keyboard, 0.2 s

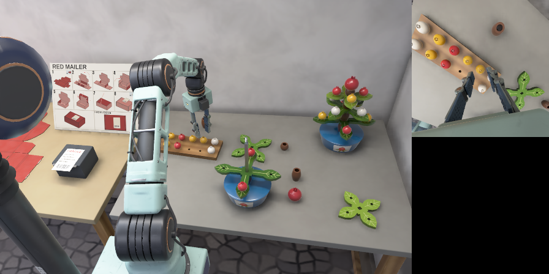R -96 807 1001, 1 100 1, 81 -1 58, 37. Base. Camera 890, -6 64 76, 99 10 0

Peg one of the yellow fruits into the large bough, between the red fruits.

> f19
